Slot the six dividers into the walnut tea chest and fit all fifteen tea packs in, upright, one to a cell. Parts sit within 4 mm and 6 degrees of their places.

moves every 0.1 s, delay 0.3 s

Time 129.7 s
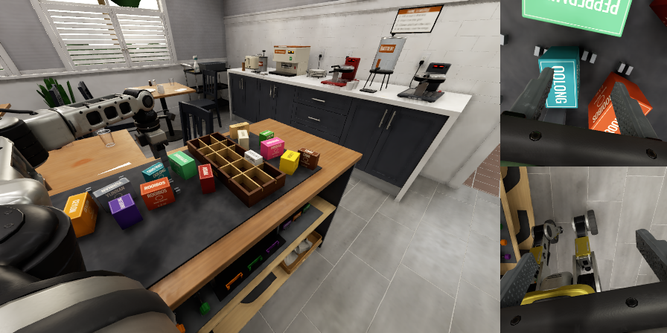C536 R575554253500600500581500441110e619511197 L423590385500600504573502432064e403535314 E535535

L489501497499494500500
hold
hold
hold
hold
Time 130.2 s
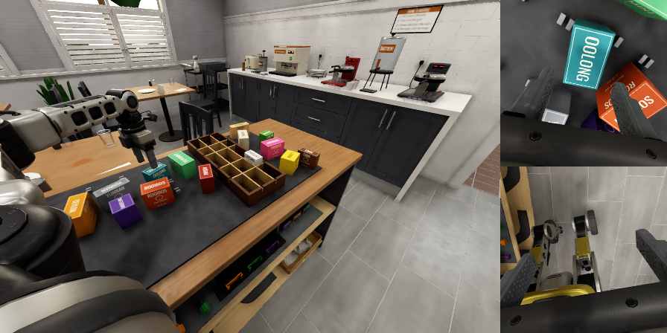C536 R575554253500600500581500441110e619511198 L413591382500600500585500448064e401534311 E535535

L504512507500500500497
L508524512
L506526509500500500497
L502520503
L500511500500500500497
hold
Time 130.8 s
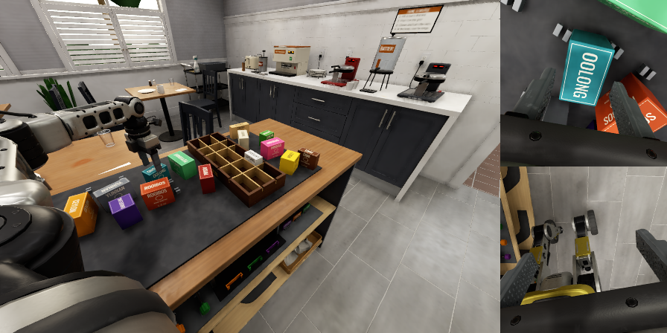C536 R575554253500600500581500441110e619511197 L415597385500600500585500448059e403535314 E535535

hold
L500500500500500500497
hold
L500500500500500500497
hold
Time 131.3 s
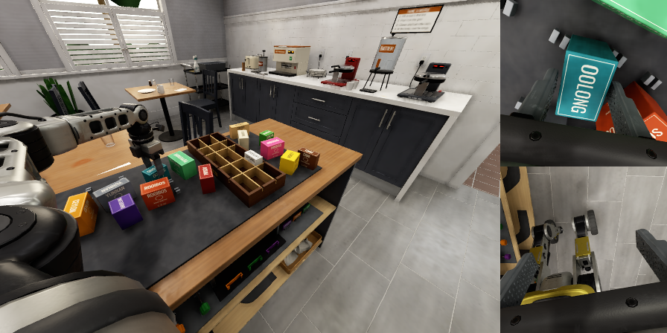C536 R575554253500600500581500441110e619511197 L415601386500600500585500448053e404536315 E535535

L500500500500500500497
hold
L500500500500500500497
hold
L500497500
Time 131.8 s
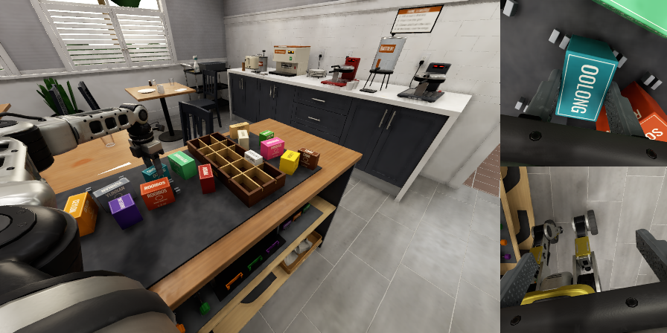C536 R575554253500600500581500441110e619511197 L415601386500600500585500448046e404536315 E535535

L500485500
L500471500
L500458500
L502452500500499500500
L511458500500496500500
L522469501501493500500
L528482502501488500500
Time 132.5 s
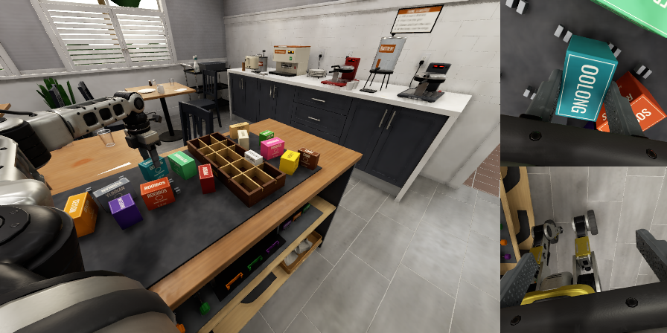C536 R575554253500600500581500441110e619511198 L415590386500600500585500448046e403535314 E535535

L530493501501483500500
L533498501501481500500e508499508
Re499498500 L537500501501481500500e510498509
L539500502501480500500
L539500502501480500500
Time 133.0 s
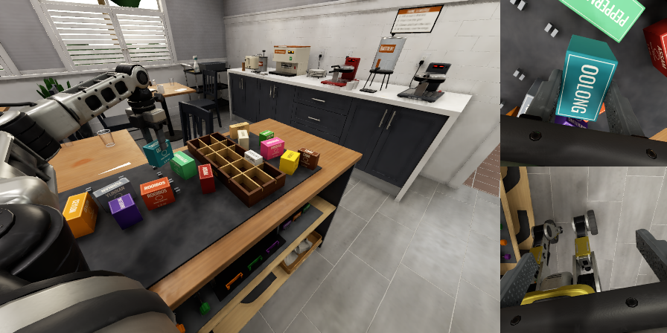C536 R575554253500600500581500441110e619511198 L426575386500600501593501464046e406534317 E535535

L539500501501481500500
L539500501501481500500
L539500501501480499500
L539500502501480499500
L538500502501481500500
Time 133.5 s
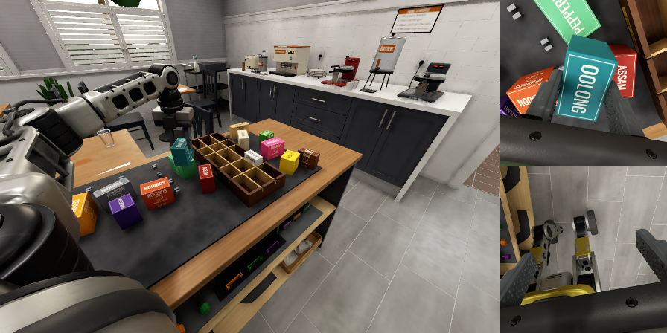C536 R575554253500600500581500441110e619511197 L447575386498600503600502500046e413534323 E535535

L538499501501481500500
L538499501501480500500
L537500501501480500500e525498512
L532502501502482500500e521498509
L524504501502485500500e517500507
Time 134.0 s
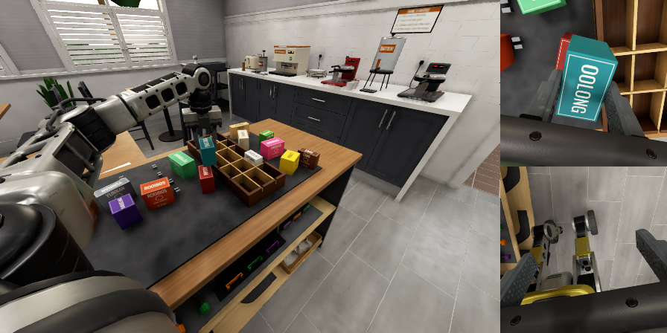C536 R575554253500600500581500441110e619511197 L468575387497600504593501536046e424536330 E535535

L517508501501491500500
L512512500
L506509500
hold
hold
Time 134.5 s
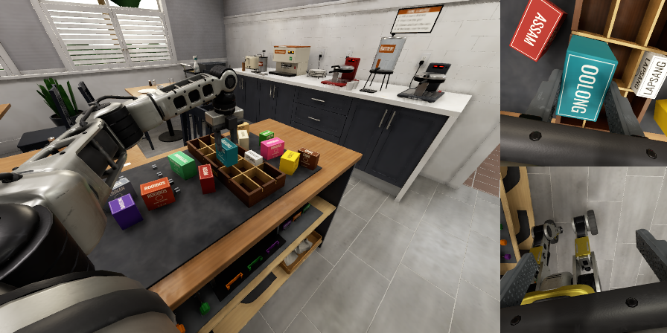C536 R575554253500600500581500441110e619511197 L484577387495600506578500562046e435536335 E535535

L500514500
L500526500
L499521500
L499508499
L499503499500499500500
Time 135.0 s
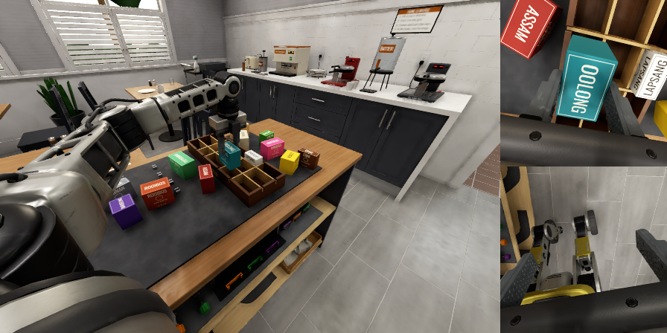C536 R575554253500600500581500441110e619511197 L485582387496600506578500562046e436538335 E535535

L500503499
hold
L501501499
L500502499499500500500
L500505500498500499500
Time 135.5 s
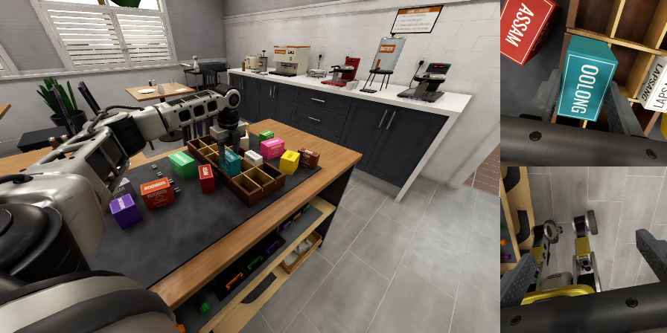C536 R575554253500600500581500441110e619511197 L485588387496600505578500563046e435540334 E535535

L499509501498500498500
L499512502497500498500
L498518502497500498500
L499522502498500498500
L499518501
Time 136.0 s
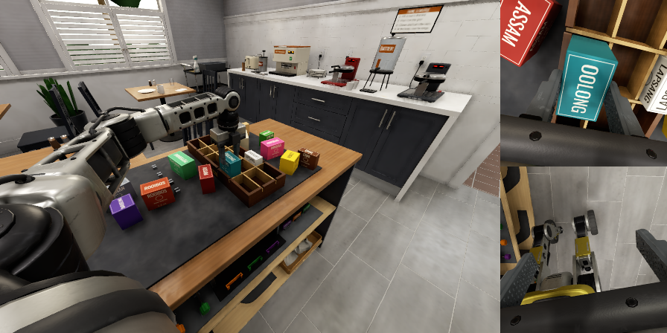C536 R575554253500600500581500441110e619511197 L485591387497600504578500562046e435541334 E535535

L500509500
L500503500
hold
hold
L501501500500500500509
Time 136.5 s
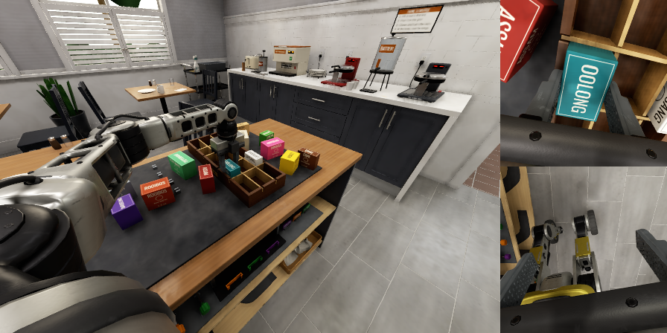C536 R575554253500600500581500441110e619511197 L485599387500600500578500563046e436544334 E535535

hold
hold
hold
L498490499
L494473498
L486468496500504500500
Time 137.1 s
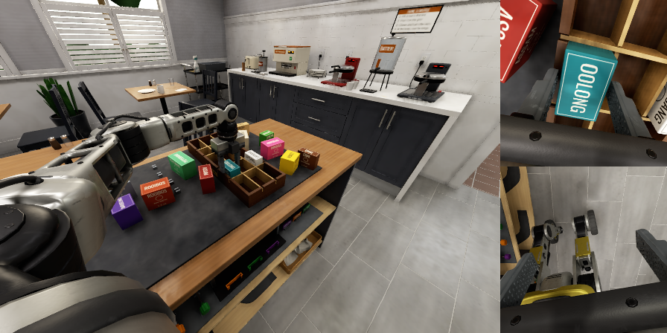C536 R575554253500600500581500441110e619511197 L485600388500600500578500563055e436544334 E535535

L475480492499511500500e477488492
L464493488499516500500
L457499486500519500500
L453501485500520500500
L452501485500519500500
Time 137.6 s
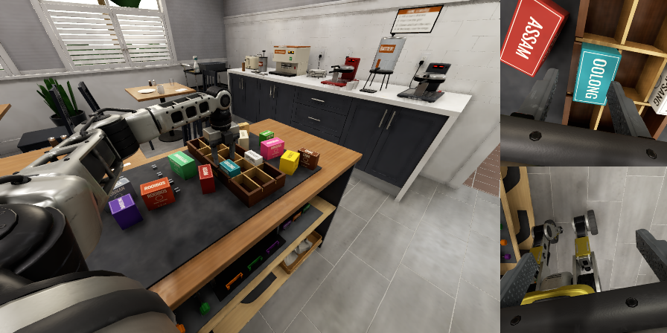C536 R575554253500600500581500441110e619511197 L479589386500600500583500556055e430540333 E535535

L452501485499519500500
L453501484499519500500
L453501484500519500500
L452501484500520500500
L452501485500520500500
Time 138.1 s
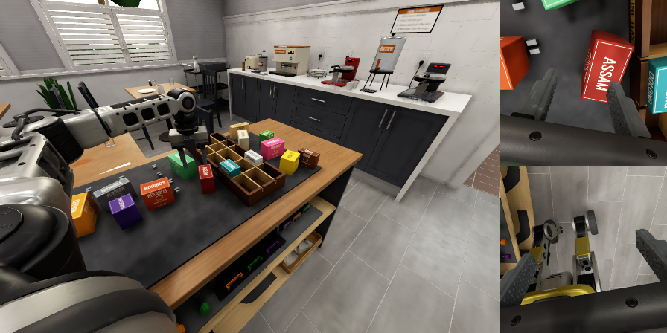C536 R575554253500600500581500441110e619511197 L453589378500600500597500523055e410537320 E535535

L452501485500519500500
L452501485500519500500
L453501484499520501500e485493473
L453500484500520501500
L452500485500519500500
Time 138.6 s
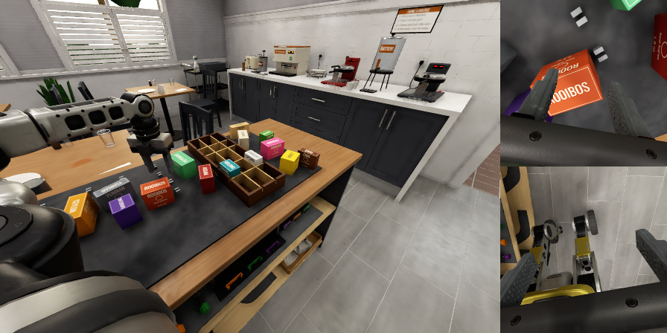C536 R575554253500600500581500441110e619511197 L427590370500600500599500487055e396531304 E535535

L453501485500519500500
L457502486500518500500
L464501488500515501500
L473500491500511501500
L483500495500507500500
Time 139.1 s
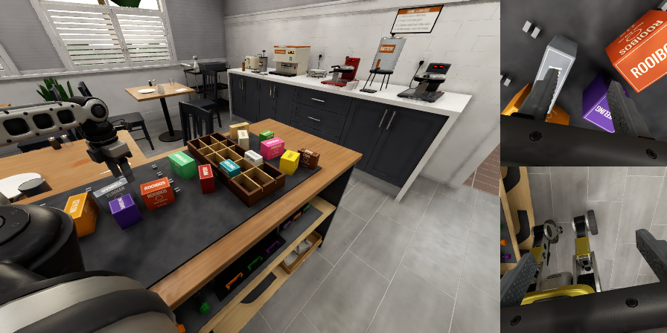C536 R575554253500600500581500441110e619511197 L401590362500600500588500452055e389527291 E535535

L493500498
hold
hold
L500500500
L501502501500500500497
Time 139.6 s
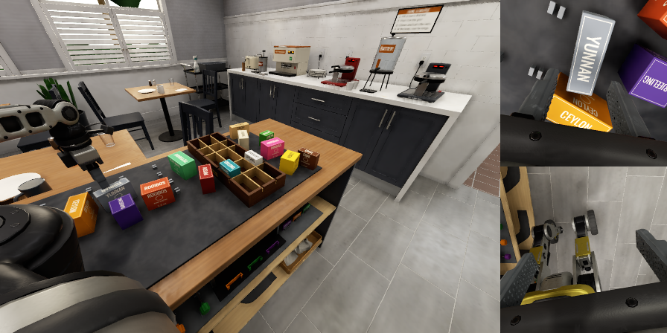C536 R575554253500600500581500441110e619511197 L388591358500600500578500437055e387526286 E535535

L505513506
L509524510499500500497
L507526508499500500497
L503520503500500500497
L501510500501500500497
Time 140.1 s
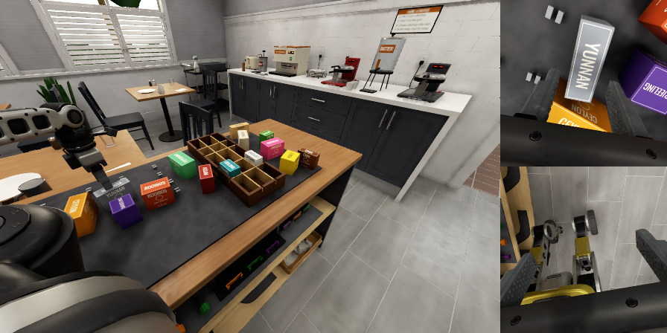C536 R575554253500600500581500441110e619511197 L390594359500600500578500438051e388526287 E535535

L500503500501500500497
hold
L500500500500500500497
hold
L500500500500500500497
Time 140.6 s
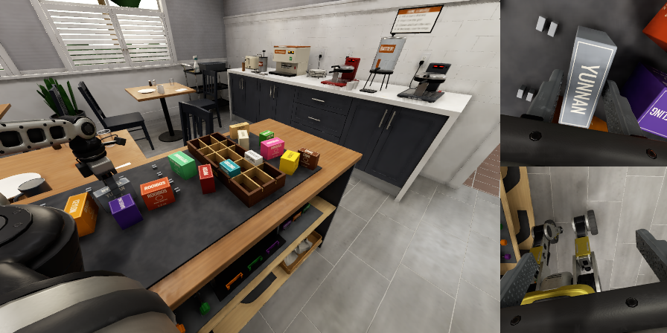C536 R575554253500600500581500441110e619511197 L391602361500600500578500437045e389528291 E535535

hold
L500500500500500500497
hold
L500500500500500500497
hold
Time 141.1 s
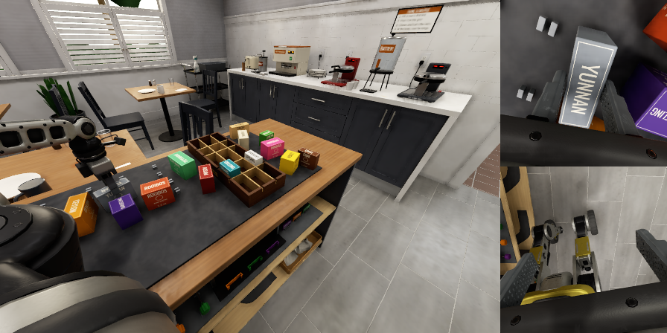C536 R575554253500600500581500441110e619511197 L391602361500600500578500437036e389528291 E535535

L500498500
L500486500
L500472500e498499495
L500460500e498499495
L502454500e499498497
L511457502500498500500e500499500
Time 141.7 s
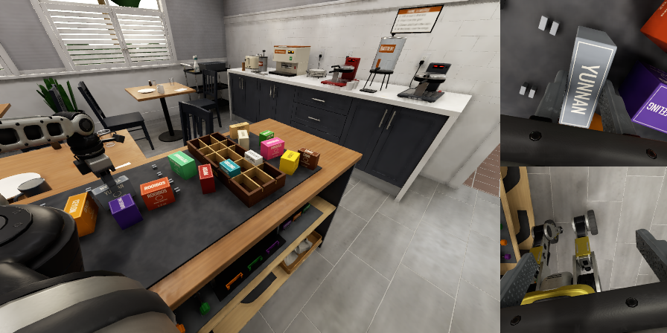C536 R575554253500600500581500441110e619511197 L391598361500600500578500437035e389527290 E535535

L523466505500495500500
L537480509500490500500
L546492510499485500500
L551498511499483500500
L552500511500484500500
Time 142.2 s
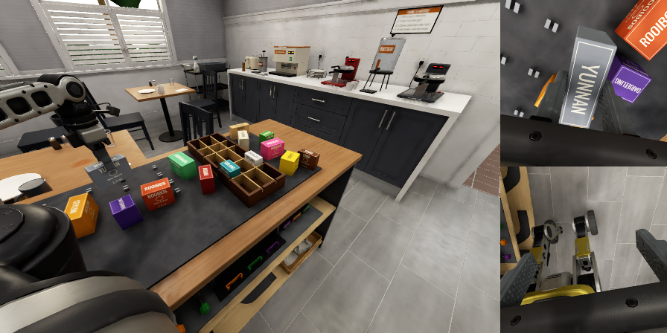C536 R575554253500600500581500441110e619511197 L398577362500600501581500442035e388527290 E535535

L552500512500484500500
L552500512500484500500
L553500512500484499500
L553500511500484499500
L552500511500484500500
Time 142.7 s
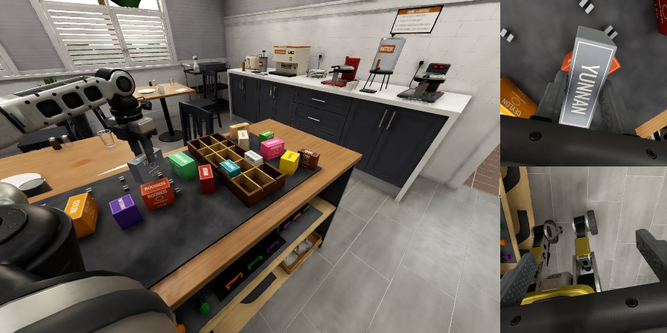C536 R575554253500600500581500441110e619511197 L426576368499600500595500469035e394530302 E535535

L552500511500484500500
L553500512500484500500
L553500511500484500500
L552500511501484499500
L552500512501484499500
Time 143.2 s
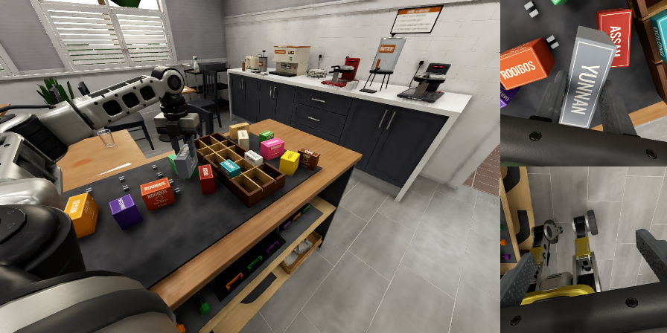C536 R575554253500600500581500441110e619511197 L455576374500600499600500498035e407536318 E535535

L552500512500485500500
L552500511500485500500
L552500511500484500500e546497516
L552499511500484500500
L553499511501485500500
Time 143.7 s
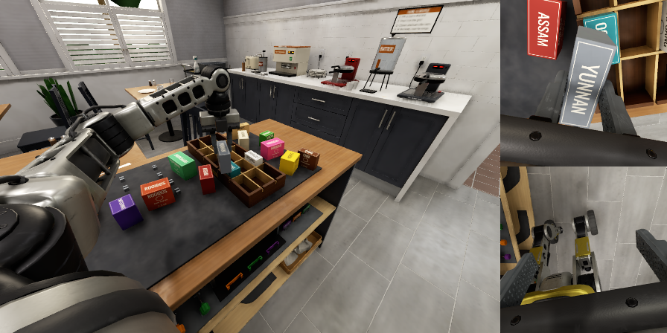C536 R575554253500600500581500441110e619511197 L484576380500600499596500528035e429540332 E535535

L552500511501485500500
L545502510500485500500
L537505508500487500500
L524510506501493499500
L512513503501498499500
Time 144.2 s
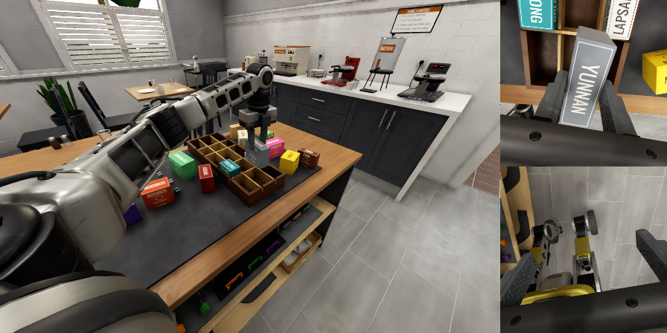C536 R575554253500600500581500441110e619511197 L512575385499600499584501555035e458537338 E535535

L503510502
hold
L500500500
hold
L500502500
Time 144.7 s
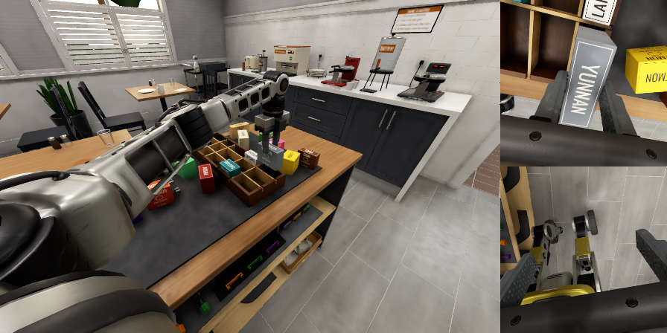C536 R575554253500600500581500441110e619511197 L521580387500600500578500563035e471537337 E535535

L500515500
L500526500
L501520500
L502507500
L502502499
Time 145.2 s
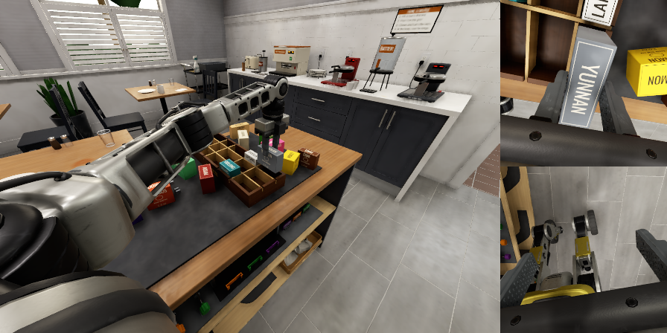C536 R575554253500600500581500441110e619511197 L521584387500600500578500562035e471539337 E535535

L501505499
L500510500
L499515500
L499520500
L499522500
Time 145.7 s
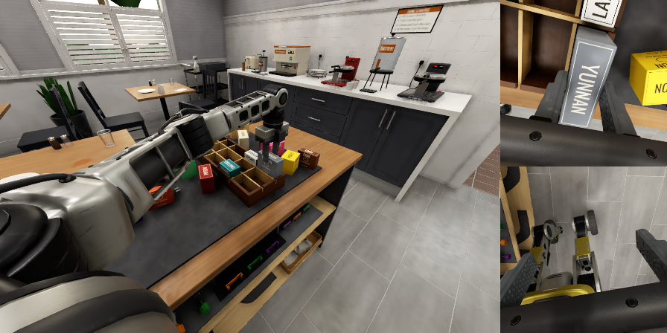C536 R575554253500600500581500441110e619511197 L522589387500600500578500562035e471542337 E535535

L500517500
L500509500
L500504500
hold
hold
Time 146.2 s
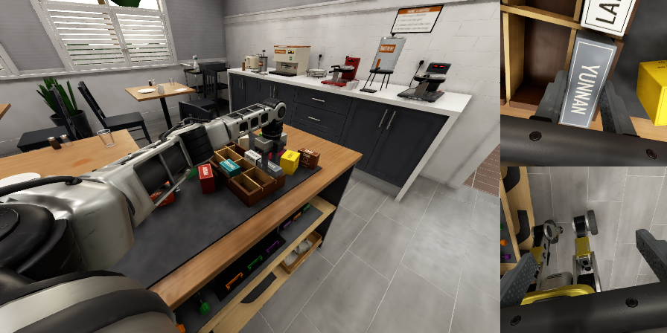C536 R575554253500600500581500441110e619511197 L522599387500600500578500562035e471547336 E535535

L500501500500500500509
hold
hold
hold
L500497500
L498482499e496490503
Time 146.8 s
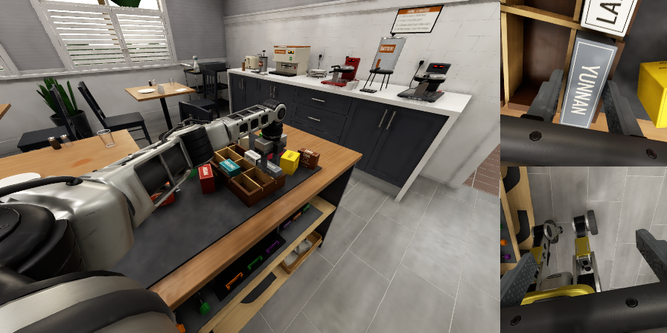C536 R575554253500600500581500441110e619511197 L522600387500600500578500562044e471547336 E535535

L492468498e487485504
L475473493500502500503e467492504
L458486487500504500505e448501502
L449496485500504500500e440504497
L448500484499504500500
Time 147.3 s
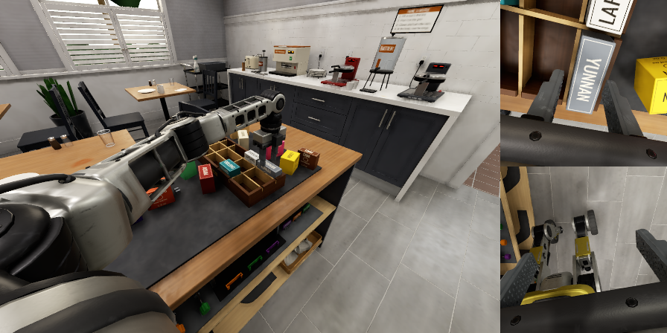C536 R575554253500600500581500441110e619511197 L519591386500600500578500562045e468544337 E535535

L449501483499504500500
L449501483499504500504
L449501484499504500500
L449501484500504500500
L449500484500504501500
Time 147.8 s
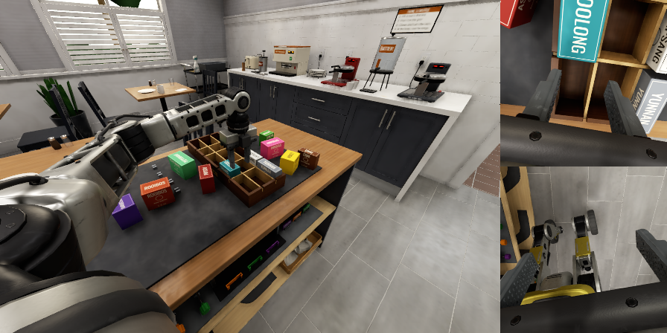C536 R575554253500600500581500441110e619511197 L492589378500600500583499556053e438545335 E535535

L449500484499504501504
L449501484499504500500
L449501485500504500500
L449500484500504500500
L450500484500504500505
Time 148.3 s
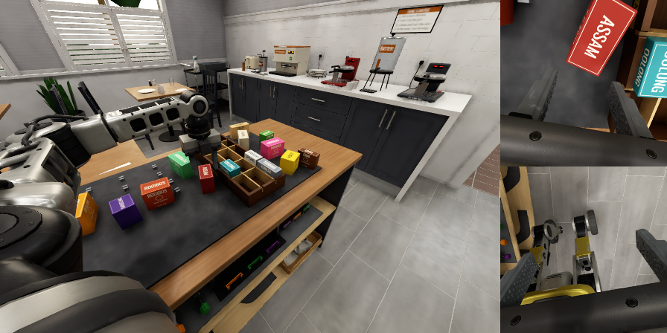C536 R575554253500600500581500441110e619511197 L464589370500600500587500549057e413541323 E535535

L450500484500504500500
L449501484499504500500e480482466
L449501484499504501500
L449500485500504500503
L449500484500504500500
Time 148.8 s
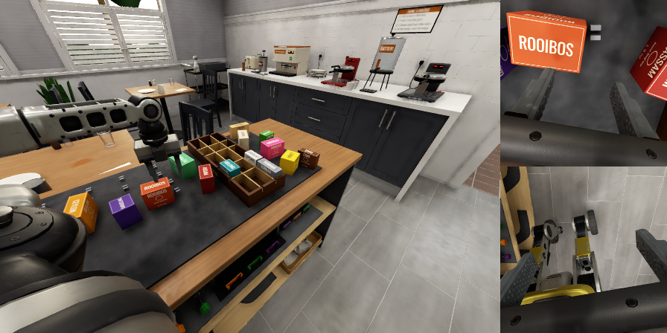C536 R575554253500600500581500441110e619511197 L436590361500600500591500542062e396529304 E535535

L449501484500504501500
L449501484500504501500
L449500484500504500500e494496475
L449500485500504500500
L450501485500504500500
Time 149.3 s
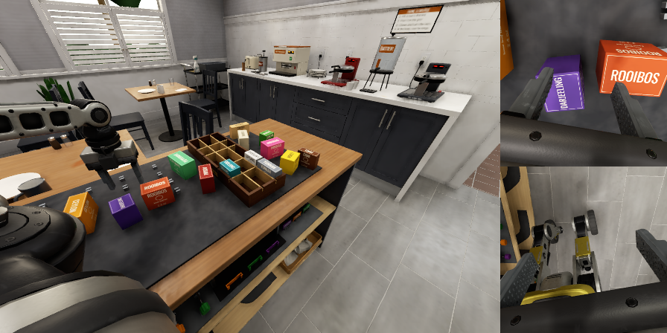C536 R575554253500600500581500441110e619511197 L408590353500600500594500535065e388520287 E535535

L449501484499504501500
L449500484500504501500
L449500484500504500500
L450500484500504500500
L454501486500504501500
